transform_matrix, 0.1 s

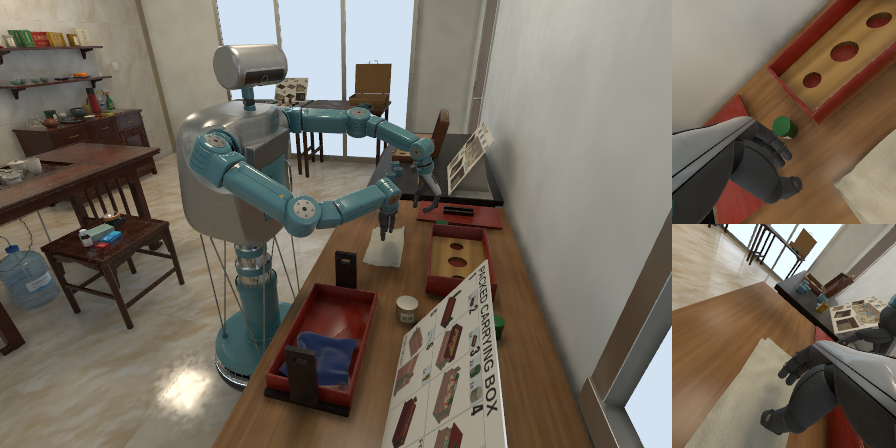R 529 35 60, -3 -2 -100, 10 99 -3, 50, tips 15 14 124, 21 79 126, 4 79 126. L 638 197 97, -41 -2 -91, -91 -4 41, 26, tips 15 -26 124, 21 -68 125, 4 -68 125. Base. Camera 661 -1033 664, -25 85 -47, 96 27 -3
right matrix: -0.994 0.101 -0.031 0.529 0.102 0.995 -0.024 0.035 0.029 -0.027 -0.999 0.060; gripper: 0.050; thumb: 0.015 0.014 0.124; index: 0.021 0.079 0.126; middle: 0.004 0.079 0.126
left matrix: 0.045 -0.912 -0.408 0.638 -0.999 -0.042 -0.017 0.197 -0.001 0.408 -0.913 0.097; gripper: 0.026; thumb: 0.015 -0.026 0.124; index: 0.021 -0.068 0.125; middle: 0.004 -0.068 0.125
base: 0.000 0.000 0.000

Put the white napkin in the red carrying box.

right matrix: -1.000 -0.021 -0.004 0.523 -0.021 1.000 -0.003 0.043 0.004 -0.003 -1.000 0.046; thumb: 0.015 0.014 0.125; index: 0.021 0.080 0.125
left matrix: 0.045 -0.912 -0.407 0.638 -0.999 -0.042 -0.017 0.197 -0.002 0.407 -0.913 0.097; thumb: 0.015 -0.027 0.124
